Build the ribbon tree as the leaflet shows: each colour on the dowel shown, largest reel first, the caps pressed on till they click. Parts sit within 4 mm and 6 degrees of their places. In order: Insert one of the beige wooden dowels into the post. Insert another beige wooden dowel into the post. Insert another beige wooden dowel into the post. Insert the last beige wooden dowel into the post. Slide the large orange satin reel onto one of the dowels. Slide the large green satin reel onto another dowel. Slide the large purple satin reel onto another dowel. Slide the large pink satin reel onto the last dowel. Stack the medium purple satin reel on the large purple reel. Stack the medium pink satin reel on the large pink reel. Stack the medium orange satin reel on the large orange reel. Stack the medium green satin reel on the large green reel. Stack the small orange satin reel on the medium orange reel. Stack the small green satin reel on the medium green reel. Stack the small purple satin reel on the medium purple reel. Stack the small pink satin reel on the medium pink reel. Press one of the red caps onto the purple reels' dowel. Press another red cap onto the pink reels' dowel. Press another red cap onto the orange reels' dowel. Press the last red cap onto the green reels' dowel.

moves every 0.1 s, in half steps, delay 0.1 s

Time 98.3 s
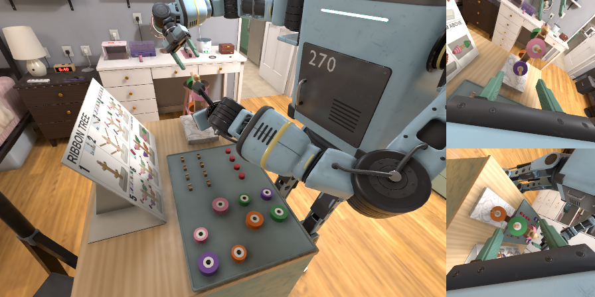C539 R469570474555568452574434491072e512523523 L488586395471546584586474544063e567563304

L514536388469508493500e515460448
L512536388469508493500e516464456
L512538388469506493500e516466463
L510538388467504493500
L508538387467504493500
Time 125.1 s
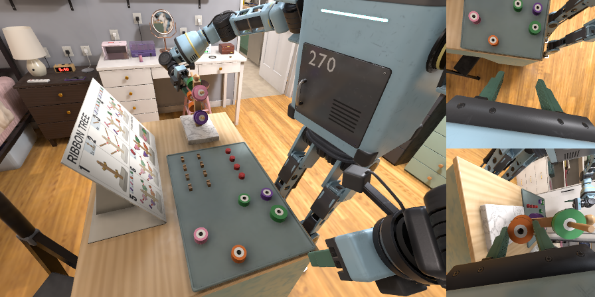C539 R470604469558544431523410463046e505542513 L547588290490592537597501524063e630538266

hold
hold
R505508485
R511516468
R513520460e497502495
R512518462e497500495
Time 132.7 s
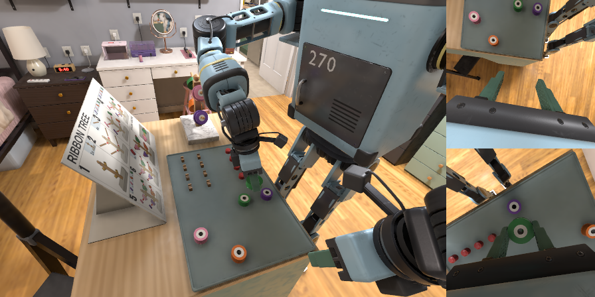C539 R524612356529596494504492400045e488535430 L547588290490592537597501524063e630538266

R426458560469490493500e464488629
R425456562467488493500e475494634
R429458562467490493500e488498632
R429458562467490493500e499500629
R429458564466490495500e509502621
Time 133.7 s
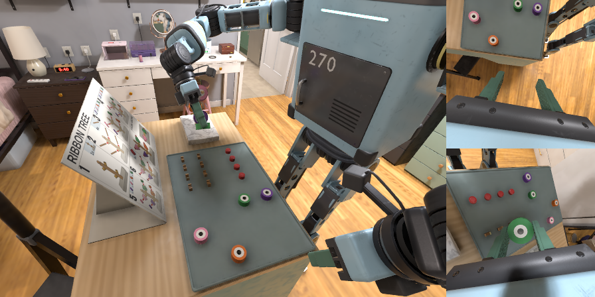C539 R485590392542574447517437425045e490535492 L547588291490592537597501524063e630538266

R440464581472490498500
R443468584474492498500
R447468587474492498500
R450470589476492499500
R454472592476492499500
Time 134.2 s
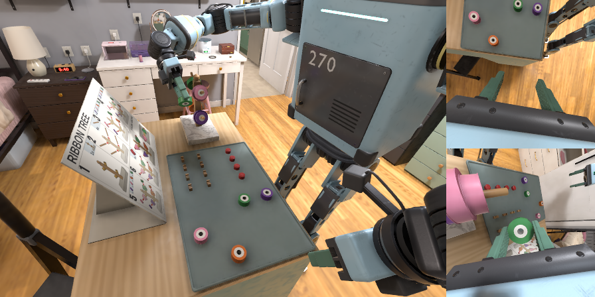C539 R470581415547559434522420444045e497535506 L547588290490592537597501524063e630538266

R459474595478490499500e515492524
R466478599480490500500e514490519
R472480602482492500500e514494519
R478486604486494499500e513496517
R485492605492496498500
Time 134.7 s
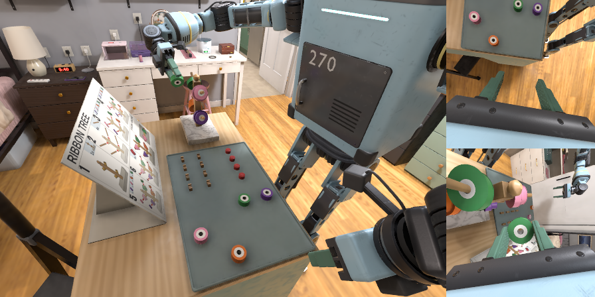C539 R461575443552546428525411461045e502533512 L547588290490592537597501524063e630538266

R491492607496498499500
R500498604
R506502595500500500500
R507502571
R508502549
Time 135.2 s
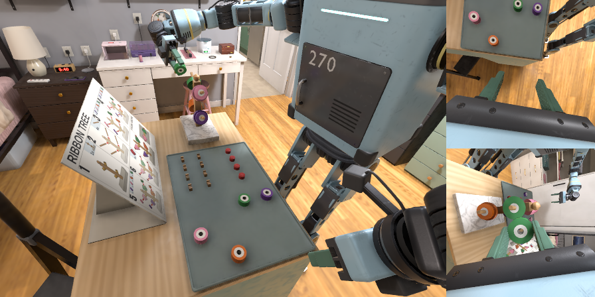C539 R461574469552545427525410463045e507532517 L547588291490592537597501524063e630538266

R505502524
hold
hold
hold
R514504501
R528506502500498500500
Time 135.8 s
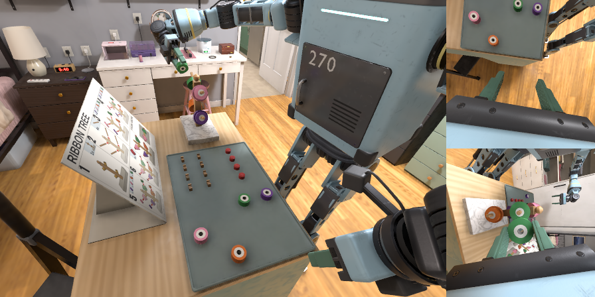C539 R462575472553545428525411463045e508531519 L547588290490592537597501524063e630538266

R534508503
R533508501
R523508497
R513508495500498498500
R508506491
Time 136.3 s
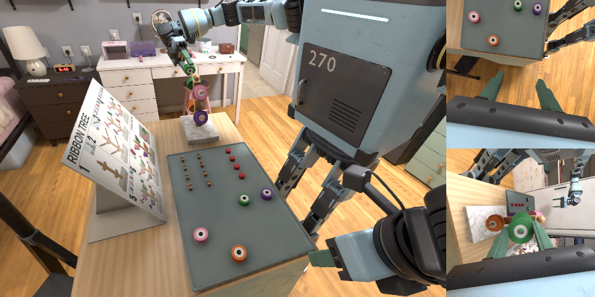C539 R469577471553545428525411463045e513529523 L547588290490592537597501524063e630538266

R504506489
R504506489
R502506490
R501504494
hold
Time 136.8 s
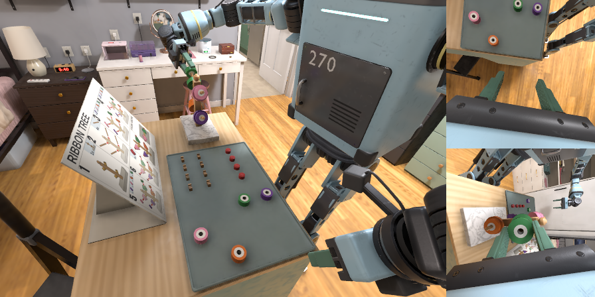C539 R470578469554545429525411463045e512530523 L547588290490592537597501524063e630538266

hold
hold
R506508483
R511516468
R513520460
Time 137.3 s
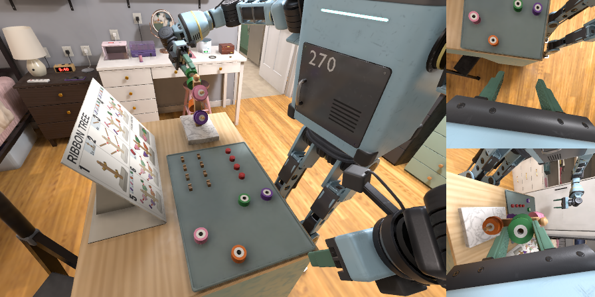C539 R472580465554545429525411463045e512530523 L547588290490593537597501524063e630538266

R512518464
R510512473
R505506487500500500518
hold
R500502498
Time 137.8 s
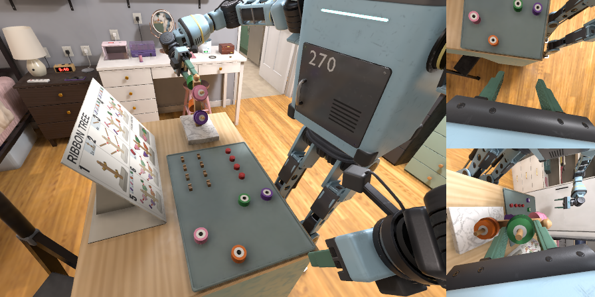C539 R474583459554545429525411463063e512531522 L547588290490592537597501524063e630538266

hold
R496500499
R480496500502502500500
R461492492
R444498463507506497500e460514459
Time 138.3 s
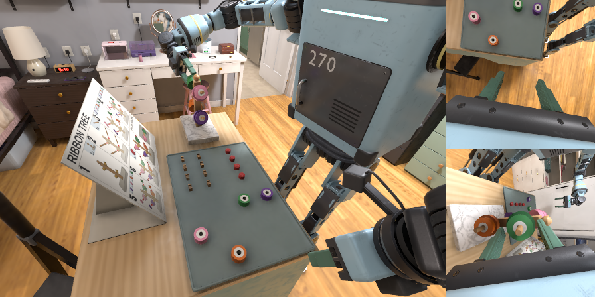C539 R470582459554545429525411462063e510532520 L547588291490593537597501524063e630538266

R437508431511510494491e449518444
R450514407518514492500
R471522398523518489500
R490520394525522489500
R504524395525524489500
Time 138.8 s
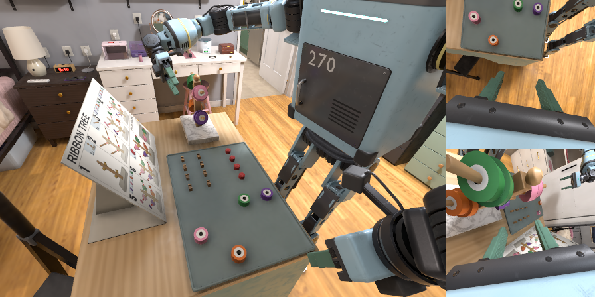C539 R459586435548553430511417445054e499537507 L547588290490593537597501524063e630538266

R516526395524524491500
R524528397524524491500e483498474
R530526398523524489500e482496470
R536524399523526489500e480498467
R540528402523526489500e479502463
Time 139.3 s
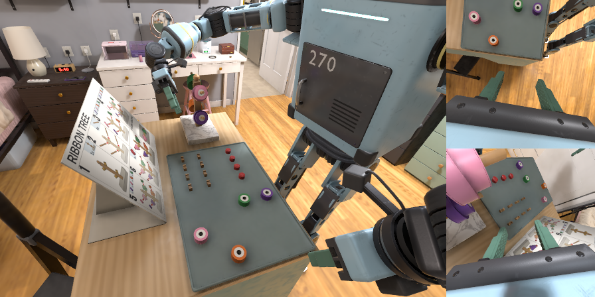C539 R466593407539564433488432428054e494537499 L547588290490592537597501524063e630538266

R541526405523526491500e477500454
R543522405523526491500e475496445
R547524406521526490500e473494437
R549526406521526488500
R547522406521528488500
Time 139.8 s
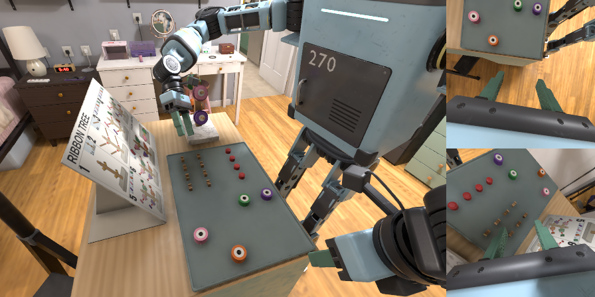C539 R478600381531573439464450421054e487536483 L547588291490592537597501524063e630538266

R549522406521528490500
R551524407521528490500e482482402
R551522407521528488500e488478393
R548522408519528488500e495480389
R550524409519530488500
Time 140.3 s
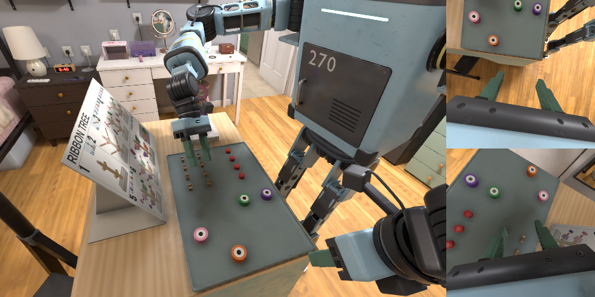C539 R492606355525581447440470426054e483532456 L547588290490593537597501524063e630538266

R550522409519530488500
R551520407519530488500
R551522407517530487500
R549520406517528487500e542508388
R549520406515528489500e552512393
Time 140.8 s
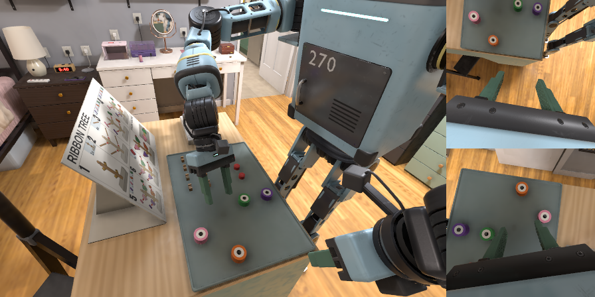C539 R505612330523586455419491442054e490533425 L547588290490593537597501524063e630538266

R545518407512522490500e560522402
R541518415508516493500e566528414
R531514433503510497500e557526435
R521508451e542520456
R509506475500500500500
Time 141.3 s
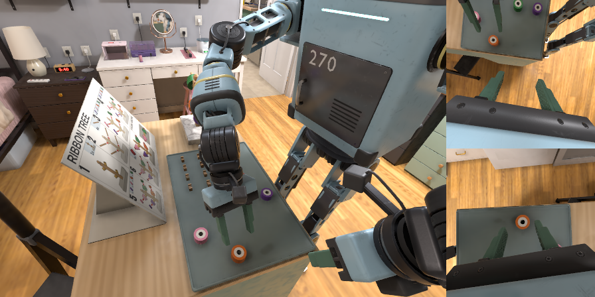C539 R515616310522588458412500453054e505539404 L547588290490592537597501524063e630538266

hold
hold
hold
hold
hold
R500522498
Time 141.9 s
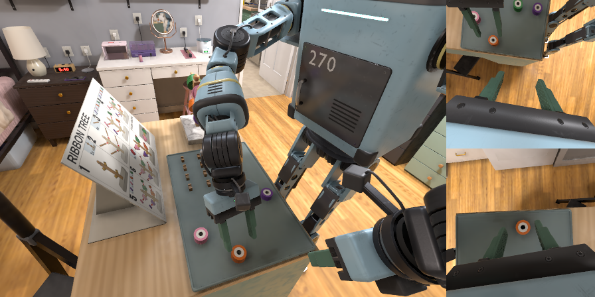C539 R515617309522588458412500452054e506540403 L547588290490592537597501524063e630538266

R501544494
R503554495
R503548495
R501536496
R500524498
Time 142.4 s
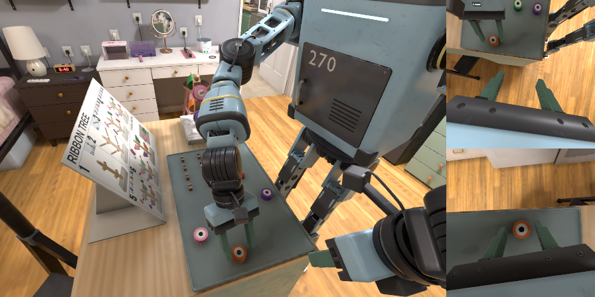C539 R516628308523588459412500452054e513549400 L547588290490592537597501524063e630538266

hold
hold
R500500500
R500502500500500500460
R500500500500500500460
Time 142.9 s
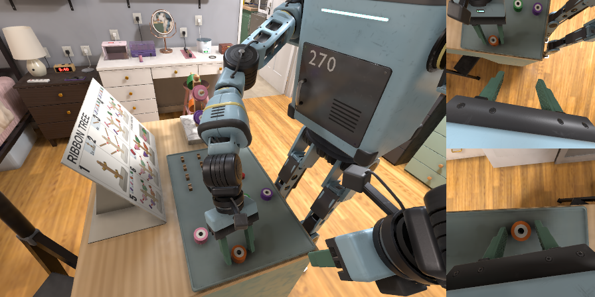C539 R516630307522588458412500452053e514550400 L547588290490592537597501524063e630538266

R500500500500500500460
R500500500500500500465
R500498502
R499486506
R493474515
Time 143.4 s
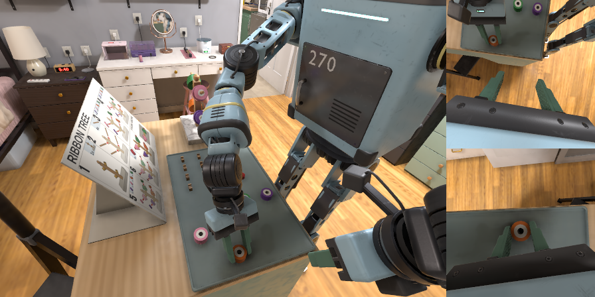C539 R516629308522588458412500452034e512549401 L547588290490592537597501524063e630538266

R477470538500498502500e445460537
R466472564499492504500
R456474582496484507500
R450474589494476511500
R450476589491470514500e440468589
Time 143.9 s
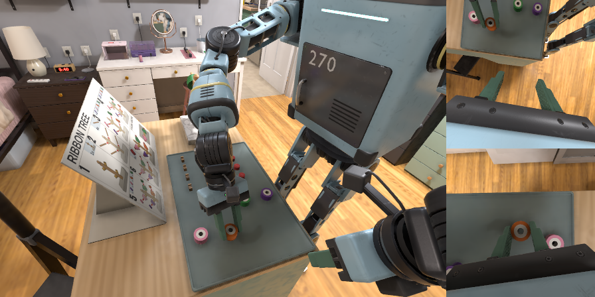C539 R508622322521588458416494446034e495539418 L547588290490592537597501524063e630538266

R450476588491468514500e450472588
R450478588491466514500e458482591
R448478587489466512500e467490595
R450480588489466512500
R450480588487466512500
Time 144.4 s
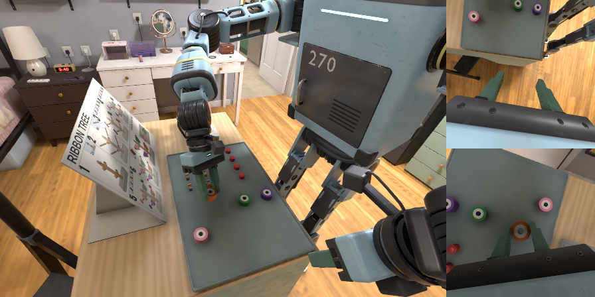C539 R494615346522587455438477425035e485534443 L547588290490592537597501524063e630538266

R452484588488466510500
R452484588486468509500
R453482586486468509500e499504590
R454484588486466509500e505504583
R454484588484466507500e510508578
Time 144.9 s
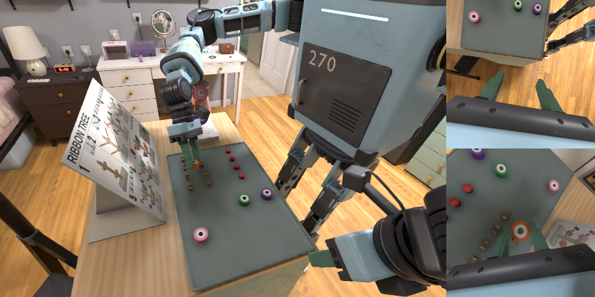C539 R481611370527583452466461414034e484536468 L547588290490592537597501524063e630538266

R454484588482468506500e515510573
R458488591482468506500e516510567
R460486592482466506500
R462488592482468506500
R464488590480468506500
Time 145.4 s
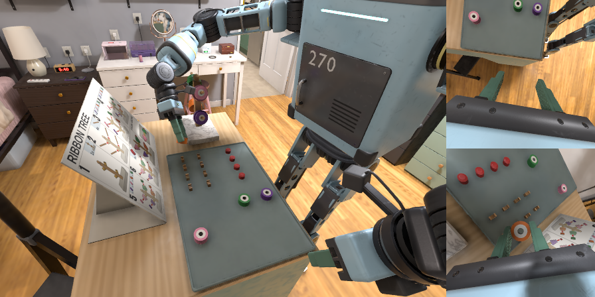C539 R469607395537577448496446416034e488538486 L547588290490592537597501524063e630538266

R468488593480468506500
R472490594478468506500
R473490595478470506500e513500527
R477490595478470506500e509498523
R482488594476472505500e510502519
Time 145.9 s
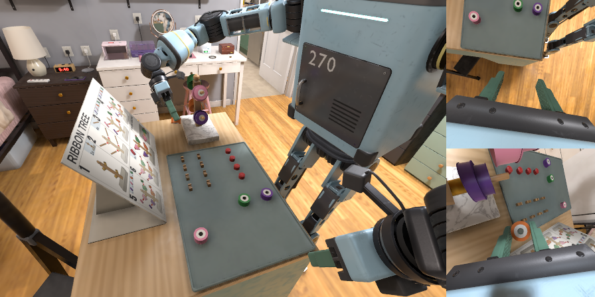C539 R461603420548569446521431431034e492539495 L547588290490592537597501524063e630538266

R488492596477472503500e509506514
R490490596474472505500e508506512
R496494595474472505500e505508507
R500490596474474505500
R505490599476476505500
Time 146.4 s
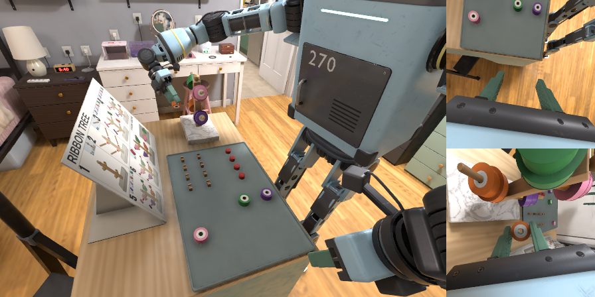C539 R458601446559559445540419456034e495541499 L547588290490592537597501524063e630538266

R512492597481480504500
R515492591487486501500
R513492570492492500500
R511496545
R506498522
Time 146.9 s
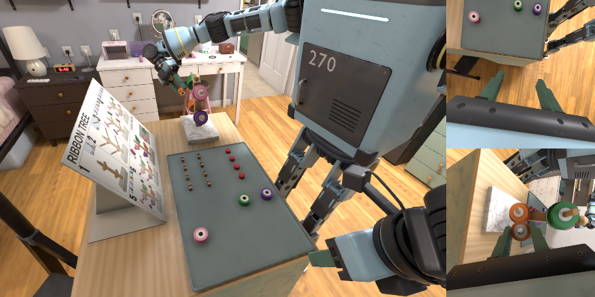C539 R461599469565553445546415473034e497542503 L547588291490592537597501524063e630538266

R503500507
hold
R500500500
R502500500
R512506503
R525512505
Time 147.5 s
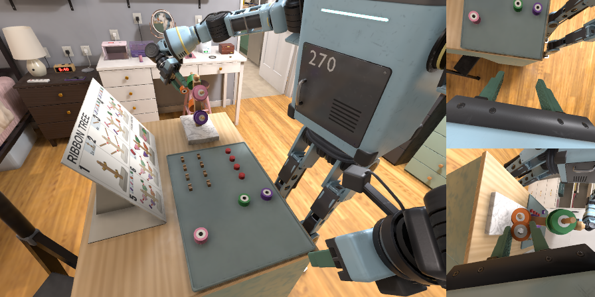C539 R462599471565553445546416473034e498541505 L547588290490592537597501524063e630538266

R531516507
R530516504
R523514499
R513510495
R508508491
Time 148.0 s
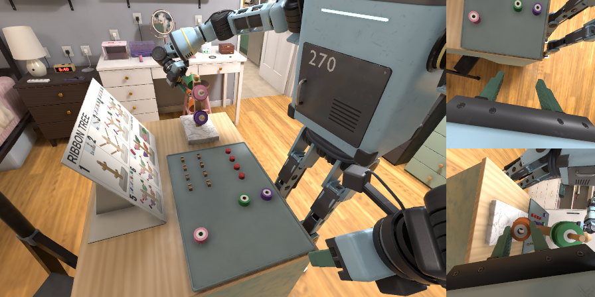C539 R469603472565553445546416473034e503541511 L547588290490592537597501524063e630538266

R504506489
R504504489
R504504491
R501502494
hold
